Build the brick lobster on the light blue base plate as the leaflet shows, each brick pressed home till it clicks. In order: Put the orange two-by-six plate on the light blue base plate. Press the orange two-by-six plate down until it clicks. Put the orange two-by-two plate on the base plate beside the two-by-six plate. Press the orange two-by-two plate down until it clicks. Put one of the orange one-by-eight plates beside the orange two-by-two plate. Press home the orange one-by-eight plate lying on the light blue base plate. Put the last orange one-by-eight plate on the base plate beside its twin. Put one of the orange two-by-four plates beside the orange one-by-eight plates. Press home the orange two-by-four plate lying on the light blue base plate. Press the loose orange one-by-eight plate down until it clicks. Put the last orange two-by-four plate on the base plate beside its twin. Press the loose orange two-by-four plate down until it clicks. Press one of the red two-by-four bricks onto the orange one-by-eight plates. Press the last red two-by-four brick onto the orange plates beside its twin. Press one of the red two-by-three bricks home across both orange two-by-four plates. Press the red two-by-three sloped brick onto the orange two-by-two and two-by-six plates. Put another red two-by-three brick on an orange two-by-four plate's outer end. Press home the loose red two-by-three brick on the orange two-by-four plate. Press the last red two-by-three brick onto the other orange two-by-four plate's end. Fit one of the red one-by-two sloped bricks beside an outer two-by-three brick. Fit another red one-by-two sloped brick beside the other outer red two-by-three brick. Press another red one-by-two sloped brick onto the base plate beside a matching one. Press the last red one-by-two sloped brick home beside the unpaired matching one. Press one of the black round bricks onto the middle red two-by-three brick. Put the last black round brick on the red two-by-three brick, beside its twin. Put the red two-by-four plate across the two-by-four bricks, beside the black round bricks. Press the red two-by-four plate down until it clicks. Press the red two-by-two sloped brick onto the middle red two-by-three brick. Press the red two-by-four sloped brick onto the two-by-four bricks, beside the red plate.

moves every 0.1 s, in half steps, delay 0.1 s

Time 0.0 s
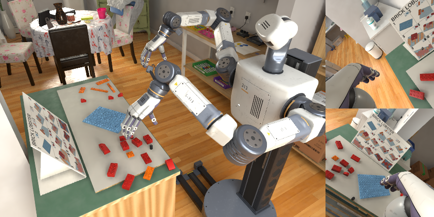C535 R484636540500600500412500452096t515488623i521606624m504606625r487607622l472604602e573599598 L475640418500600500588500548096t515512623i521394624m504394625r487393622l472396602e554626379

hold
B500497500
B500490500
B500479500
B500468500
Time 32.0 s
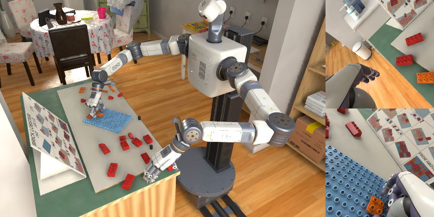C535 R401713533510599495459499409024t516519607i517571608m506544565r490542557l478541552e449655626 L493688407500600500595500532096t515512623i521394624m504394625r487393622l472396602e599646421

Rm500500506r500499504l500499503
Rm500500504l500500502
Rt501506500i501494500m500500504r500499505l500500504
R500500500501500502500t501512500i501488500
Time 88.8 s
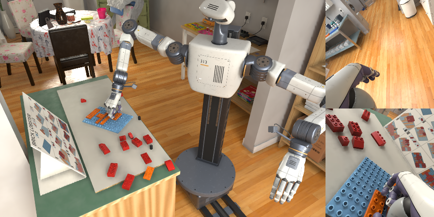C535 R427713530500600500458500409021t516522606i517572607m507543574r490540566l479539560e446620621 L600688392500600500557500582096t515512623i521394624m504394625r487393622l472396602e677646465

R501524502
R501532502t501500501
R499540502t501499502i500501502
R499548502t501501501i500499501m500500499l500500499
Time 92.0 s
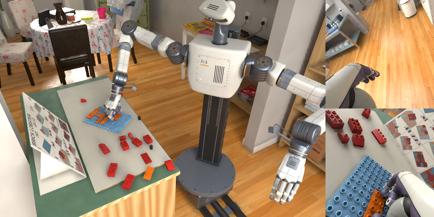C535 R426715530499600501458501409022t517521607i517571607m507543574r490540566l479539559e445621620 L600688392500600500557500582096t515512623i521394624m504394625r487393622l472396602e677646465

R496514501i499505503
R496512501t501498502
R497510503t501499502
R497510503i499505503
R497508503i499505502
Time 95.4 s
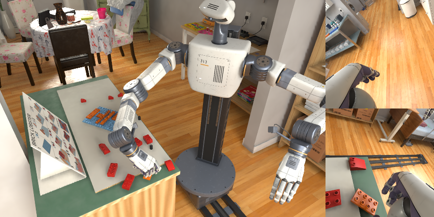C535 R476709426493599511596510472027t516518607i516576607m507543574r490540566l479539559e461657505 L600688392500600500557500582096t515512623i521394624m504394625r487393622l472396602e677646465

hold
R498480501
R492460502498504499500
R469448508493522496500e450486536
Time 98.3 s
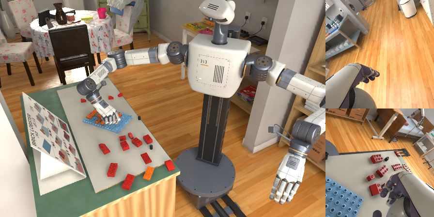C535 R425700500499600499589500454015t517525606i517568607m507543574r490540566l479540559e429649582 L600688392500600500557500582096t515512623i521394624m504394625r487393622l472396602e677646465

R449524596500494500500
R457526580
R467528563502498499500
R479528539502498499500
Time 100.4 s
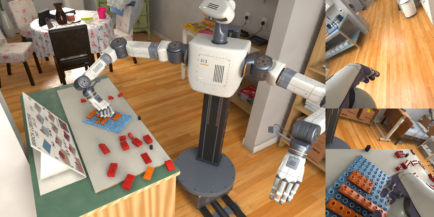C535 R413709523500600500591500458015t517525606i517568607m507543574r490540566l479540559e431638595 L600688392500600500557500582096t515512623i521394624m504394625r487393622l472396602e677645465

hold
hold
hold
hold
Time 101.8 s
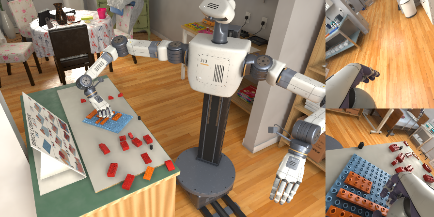C535 R413710524500600500580500439015t517525606i517568607m507543574r490540566l479540559e432636598 L600689391500600500557500582096t515512623i521394624m504394625r487393622l472396602e677645465

R502502508498594501500
R503504510498594501500
R504504507498586501500
R503502505498576501500
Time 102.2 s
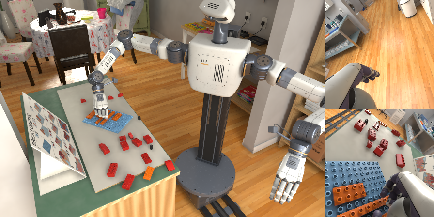C535 R414711526500600500525500403015t517525606i517568607m507543574r490540566l479540559e439632613 L600688392500600500557500582096t515512623i521394624m504394625r487393622l472396602e677645465

R502502506500566500500
R502504506499558498500
R503504503499552498500
R503504503498544501500
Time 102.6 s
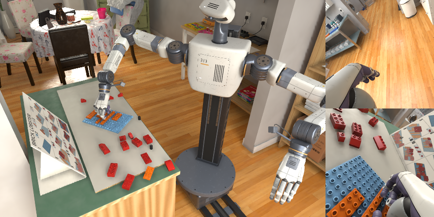C535 R414712527500600500478500402015t517525606i517568607m507543574r490540566l479540559e443627619 L600689392500600500557500582096t515512623i521394624m504394625r487393622l472396602e677645465

R501506504498532501500
R501510502500520500500
R498512501500510500500
R500514500
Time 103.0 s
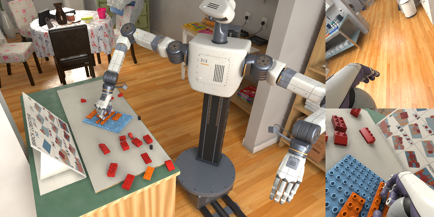C535 R414713527500600499459500409015t517525606i517568607m507543574r490540566l479540559e444625619 L600688392500600500557500582096t515512623i521394624m504394625r487393622l472396602e677645465

R499514502
R499516502
R499522502t500500501
R499530502
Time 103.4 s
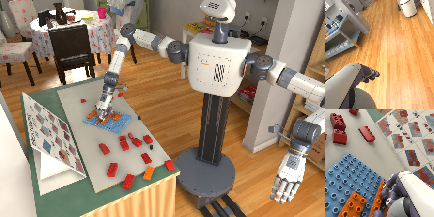C535 R414714527500600499458499409015t517526605i517568606m507543574r490540566l479540559e443626619 L600688392500600500557500582096t515512623i521394624m504394625r487393622l472396602e677645465

R497536503t500501501i500499501r500500499
R499538504t500503500i500497500m500500497r500500497l500500497
R499544504t501504501i500497501
R499546504505500497500m500500497r500500497
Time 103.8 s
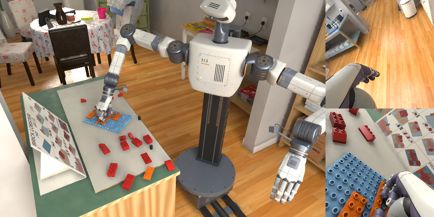C535 R414716527499600497458497409011t516529603i518566604m507543572r490540564l479540557e443626618 L601688392500600500557500582096t515512623i521394624m504394625r487393622l472396602e677645465

R499546504509500495500t501502502m500500497r500500497l501501498
R499540504m500500497r500500497l501501498
R500524506504498499500t501500503i500499503m500500497r500500497l500500498
R502508506m500500497r500500497l500500498
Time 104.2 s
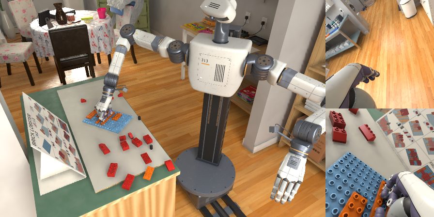C535 R414716527500600499457499410008t517531602i518565603m507543568r490540561l479540555e442626617 L601689392500600500557500582096t515512623i521394624m504394625r487393622l472396602e677645465

R502492506t501498503m500500497r500501498l500500498
R502484506502500499500t501497502i500501502m500501499l500501499
R501486502t500497501i499501501m500501501r499501501l500500501
Rt500496501i499503501m500500509r500500507l500499506
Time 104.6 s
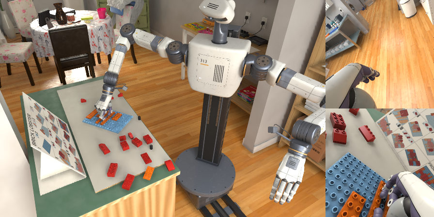C535 R414714528500600499458499409011t517529605i518565606m507544565r490541559l479541553e443625619 L600688392500600500557500582096t515512623i521394624m504394625r487393622l472396602e677645465

Rm500499508
R500500500
R501492498500498500500t499491501i499508500r500500502l500500502
R505476495500496500500
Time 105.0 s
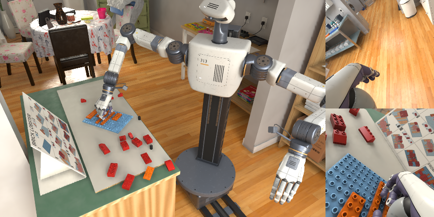C535 R414713527500600500458500409015t517525606i517568607m507543574r490541565l479540559e444625619 L600688391500600500557500582096t515512623i521394624m504394625r487393622l472396602e677645465

R516464475501486498500t499494500i499506500
R537464438501466496500
R556472408503450495500
R565482396503442495500
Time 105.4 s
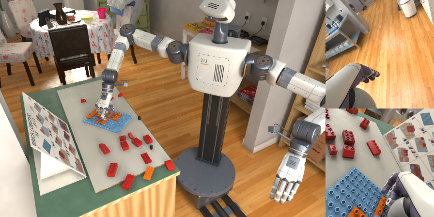C535 R420706519502600500474501403027t516518607i516576607m507543574r490540566l478539560e442625617 L600688392500600500557500582096t515512623i521394624m504394625r487393622l472396602e677645465

R568486391505440495500
R568490391505440497500
R568492391503442497500
R568494391503442497500e470546373
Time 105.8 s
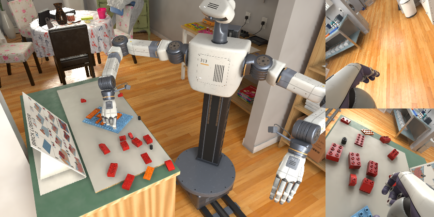C535 R434704496504600505518505402027t516518607i516576607m507543574r490540566l478539560e432636599 L600688392500600500557500582096t515512623i521394624m504394625r487393622l472396602e677645465

R570496390505442497500
R570496390506444498500
R570500392506444498500
R568502393504446501500
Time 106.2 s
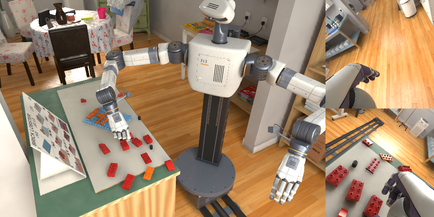C535 R449703472502599511557507418027t516518607i516576607m507543574r490540566l478540560e428646570 L600688391500600500557500582096t515512623i521394624m504394625r487393622l472396602e677645465

R570504392504446501500
R570506390504448501500e555510342
R572508391504450501500
R568510397505454503500
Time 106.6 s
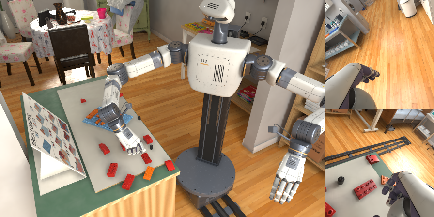C535 R463704449497599514584510447027t516518607i516576607m507543574r490540566l478540560e435651537 L600688392500600500557500582096t515512623i521394624m504394625r487393622l472396602e677645465

R562512407503460503500
R551514422501472502500
R536518443501484502500
R523520463501492502500
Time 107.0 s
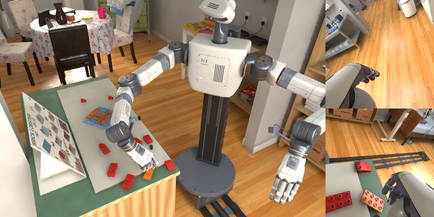C535 R475706430493599516595512471027t516518607i516576607m507543574r490540566l478540560e454651509 L600689391500600500557500582096t515512623i521394624m504394625r487393622l472396602e677645465

R511516480
R504508493
hold
hold
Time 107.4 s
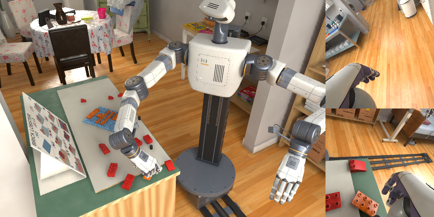C535 R477709426492598516596512473027t516518607i516576607m507543574r490540566l478540560e463651502 L600688392500600500557500582096t515512623i521394624m504394625r487393622l472396602e677645465

hold
R500516500
R500532500
R500544500
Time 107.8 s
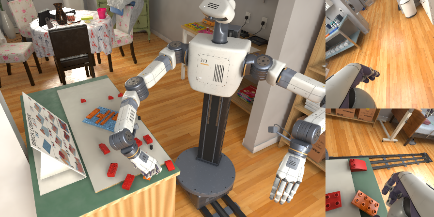C535 R477711427492598516595512473027t516518607i516576607m507543574r490540566l478540560e463652502 L600688392500600500557500582096t515512623i521394624m504394625r487393622l472396602e677645465

R499544498498500501500
R500540500
R500528500
R500516500
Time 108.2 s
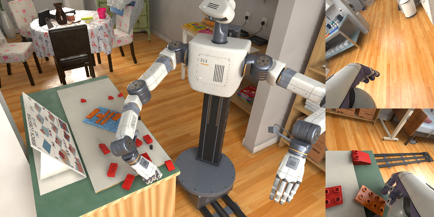C535 R477720426492598515595512473027t516518607i516576607m507543574r490540566l478540560e466656501 L600689392500600500557500582096t515512623i521394624m504394625r487393622l472396602e677645465

hold
hold
Rt500505500i500496501
hold
R498502501i500496501
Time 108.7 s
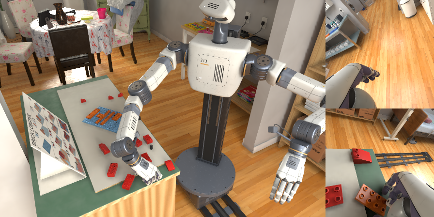C535 R477721426492599515595512473023t516520607i516573607m507543574r490540566l478540560e467657501 L600688392500600500557500582096t515512623i521394624m504394625r487393622l472396602e677645465

Ri501495501
Ri501495500
Rt501502500i501495500
Rt501503500i500495500
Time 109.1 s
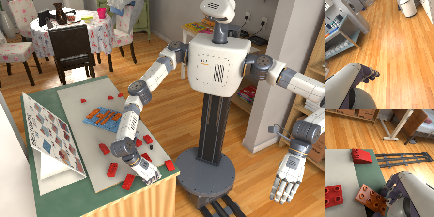C535 R477721426492599515595512473018t516523607i517568608m507543574r490540566l478540560e467657501 L600688392500600500557500582096t515512623i521394624m504394625r487393622l472396602e677645465

Rt500501499i500499499
Rt500503499i500497499m500500499r500500498l501500498
Rt500505498i501495498m500500497r500500497
R500498500l501500497
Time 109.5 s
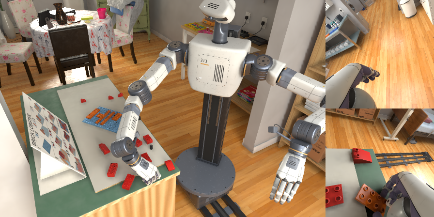C535 R477721426492599515595512473016t517524607i517567607m507543574r490540566l479539559e467657501 L600688392500600500557500582096t515512623i521394624m504394625r487393622l472396602e677645465

R500482500t500506498i501493498m500500497r500500497
R500464500m500500497r500500497l500500498e483478505
R500458500m500500497r500500497l500500498
R500466500t501506497m500500497r500500497l500500498
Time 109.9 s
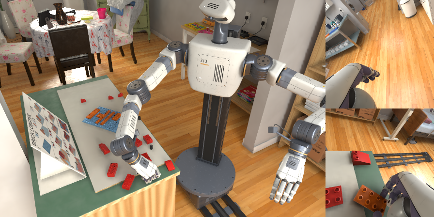C535 R477717426491599515595512473015t517525607i518566607m507543569r490540562l479540556e465655501 L600689391500600500557500582096t515512623i521394624m504394625r487393622l472396602e677645465

R500480500
Rm500500497r500501497l500501498
hold
hold
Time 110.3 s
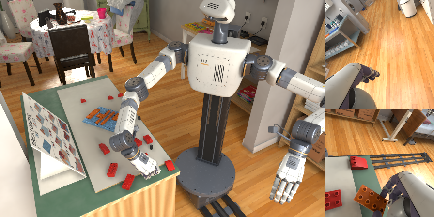C535 R477712426491599515595512473014t517525607i517566607m507543566r491540559l479540554e463652502 L600688392500600500557500582096t515512623i521394624m504394625r487393622l472396602e677645465

R493488512500502500500t500506497m500501498r499501498l500501498
R481478528
R457474557498504501500
R441478582499506502500
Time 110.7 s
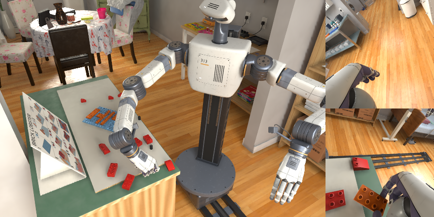C535 R475710429491598515595513472015t517525607i517566607m507544563r490542556l478541551e459652505 L600689391500600500557500582096t515512623i521394624m504394625r487393622l472396602e677645465

R432484595499506502500e410490605
R430488602499506502500
R429492604499506502500
R428496602499506502500
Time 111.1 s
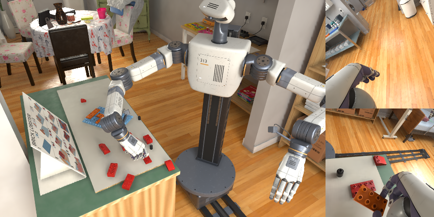C535 R460706451489599513593515467015t517525607i517566607m507544563r490542556l478541551e437650533 L600688392500600500557500582096t515512623i521394624m504394625r487393622l472396602e677645465

R426496603499506502500
R428498602499506502500
R428502602499506502500e472482603
R428504602501506502500
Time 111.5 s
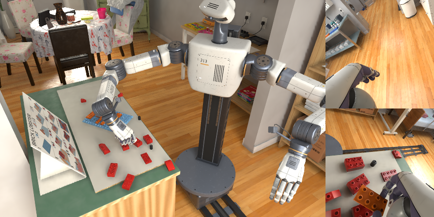C535 R447705470488599512592516463015t517525607i517566607m507544563r490542556l478541551e430649551 L600689392500600500557500582096t515512623i521394624m504394625r487393622l472396602e677645465

R428506600501506502500
R428510600499504504500
R432512595499504502500
R436514592501504502500
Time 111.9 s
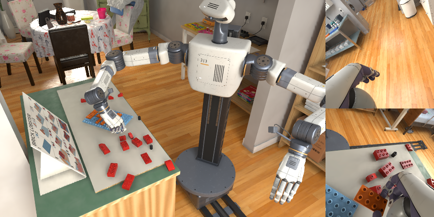C535 R432707492486598511590518460015t517525607i517566607m507544563r490542556l478541551e428646572 L600688392500600500557500582096t515512623i521394624m504394625r487393622l472396602e677645465

R445520579501504502500
R458524559
R474524534
R487524514
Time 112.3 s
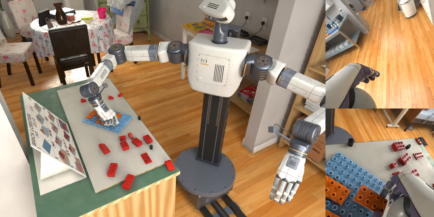C535 R420711509485598511588518457015t517525607i517566607m507544563r490542556l478541551e429643586 L600688392500600500557500582096t515512623i521394624m504394625r487393622l472396602e677645465

R497516505
R501506502
Rt499506496i501494499m500501500r500501500
hold
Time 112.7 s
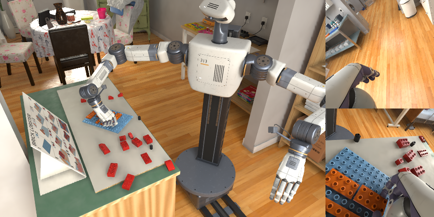C535 R418714511485598511588519457015t517525607i517566607m507544563r490542556l478541551e429643586 L600689391500600500557500582096t515512623i521394624m504394625r487393622l472396602e677645465

hold
R499504498501500502500
R499508498501500504500
R502508499
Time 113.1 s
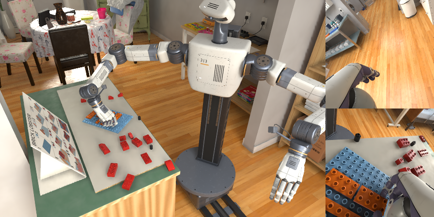C535 R418714511484598512588519457015t516526607i518566608m507545563r490542556l478541551e429643586 L600688392500600500557500582096t515512623i521394624m504394625r487393622l472396602e677645465

R502504501
R501502502
R501504502
hold
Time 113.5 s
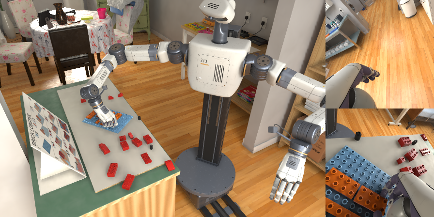C535 R419715511483598512588520457015t516526607i518566608m507545563r490542556l478541551e429643586 L600688392500600500557500582096t515512623i521394624m504394625r487393622l472396602e677645465

R501504502
hold
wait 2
R501502502
R501500502
